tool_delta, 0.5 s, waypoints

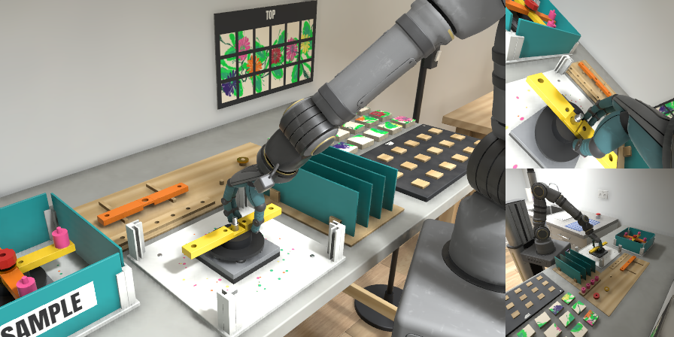R -14 420 675, -3 100 -2, -72 0 70, 35, tips 13 16 105, 20 64 105, 6 62 105. Base. Camera 478, 0 43 90, 100 0 0

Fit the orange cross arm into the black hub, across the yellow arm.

R502541469500499500499t500499500i500499500m500501500 B500500500
